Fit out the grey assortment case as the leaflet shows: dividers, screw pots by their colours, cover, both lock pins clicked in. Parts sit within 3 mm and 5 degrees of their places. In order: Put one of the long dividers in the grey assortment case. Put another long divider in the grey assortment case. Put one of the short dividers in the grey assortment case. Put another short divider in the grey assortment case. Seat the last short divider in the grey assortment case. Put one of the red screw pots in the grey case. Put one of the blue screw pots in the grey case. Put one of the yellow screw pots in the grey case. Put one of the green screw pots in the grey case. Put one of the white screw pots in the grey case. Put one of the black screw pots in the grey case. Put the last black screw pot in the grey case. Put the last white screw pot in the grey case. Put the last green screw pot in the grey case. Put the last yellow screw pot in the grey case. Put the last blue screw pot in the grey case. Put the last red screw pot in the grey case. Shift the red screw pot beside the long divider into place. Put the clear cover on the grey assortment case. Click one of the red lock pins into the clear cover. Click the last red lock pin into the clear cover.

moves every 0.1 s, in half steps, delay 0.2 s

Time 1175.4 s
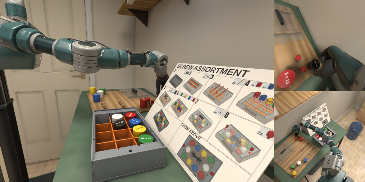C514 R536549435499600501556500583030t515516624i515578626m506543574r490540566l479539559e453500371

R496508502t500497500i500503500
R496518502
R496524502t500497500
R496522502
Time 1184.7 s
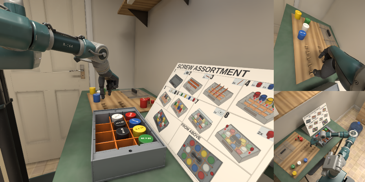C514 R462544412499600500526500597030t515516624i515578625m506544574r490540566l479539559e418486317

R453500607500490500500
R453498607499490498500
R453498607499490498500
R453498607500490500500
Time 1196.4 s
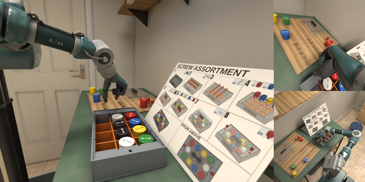C514 R472543396479597515559500581029t515516624i515577625m506543574r490540566l478540559e410479313

R461500605506496508500
R461498605507494510500e549542534
R461498605507494510500e553542543
R462500607506494508500e557538550
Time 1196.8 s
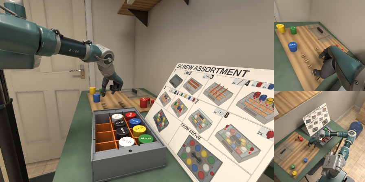C514 R464543418472594519556500583029t515516624i515577625m506543574r490540566l478540559e420488319

R462500607506494508500e554542553
R462498607507494510500
R460500606507496510500
R461500605507496510500
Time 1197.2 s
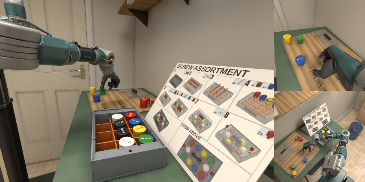C514 R456543440464591522552500585029t515516624i515577625m506543574r490540566l478540559e432497331

R461500605506494508500
R461500605505494509500
R461500605505494511500e539532586
R461504605507496510500e534530588
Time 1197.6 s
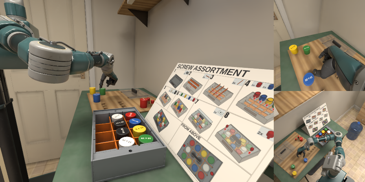C514 R448543462457587524549500587029t515516624i515577625m506543574r490540566l478540559e442506347

R461510605506496508500e527530589
R467520589505496506500
R476532559503498505500
R488534529502498504500
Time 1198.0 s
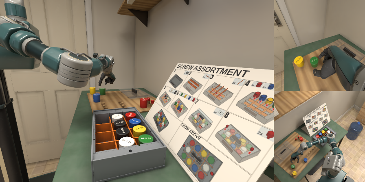C514 R440544483450583525545500589029t515516624i515577625m506543574r490540566l478540559e448512365

R494518510
R496504502502500499500
hold
hold
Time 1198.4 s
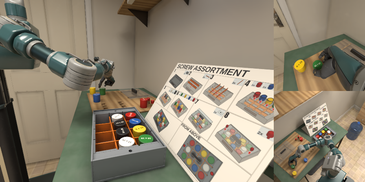C514 R439549486448582526544500590029t515516624i515577625m506543574r490540566l478540559e447515369

R498510501t500497500i500503500
R498520501
R496524502
R496522502
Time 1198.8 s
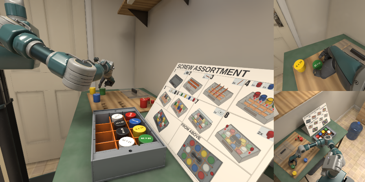C514 R439551486448582526545500589032t515514624i515579625m506543574r490540566l478540559e447516369

hold
hold
hold
R498500501t500504500i500497500
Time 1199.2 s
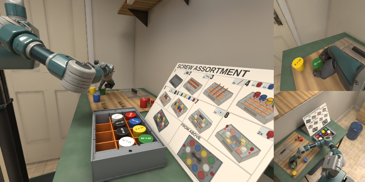C514 R439554486448582526545500589033t515514624i515580625m506543574r490540566l478540559e446517369

Rt500506500i500495500
Ri500495500
Rt500504500i500495500
Rt500504500i500495500
Rt500500499i500499500
Rt500506499i501493499m500500499r500500499
Rt501513497i502486497m500500497r500500497l500500497
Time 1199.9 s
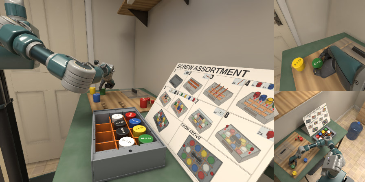C514 R439554486449582526545500589025t515519624i515575626m506543574r490540566l478540559e446518369

R496494500t501517497i502483496l501500497
R497472499m500500497r500500497
R499446498t502517497i502483497m500500497r500500497l501501498
R503426485m500500497l500500498
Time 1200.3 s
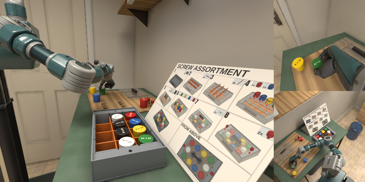C514 R439552486448582526545500589024t515520624i515573625m506544571r490540563l479540556e446517368

R508420467m500500497r500500497l500500498
R514438435i502483496m500500497r500500497l500500498
R521466409
R525488395m500500497r500501498l500501498e468468402
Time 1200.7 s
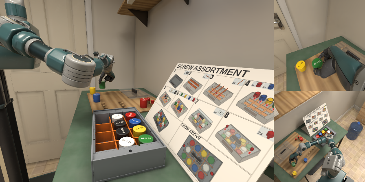C514 R441538479449582526545499589023t515520624i515573626m507544567r490540559l479540554e447510362

R524496393499502503500
R523498396
R523498396m500501498r500501499l500501499
R523500396
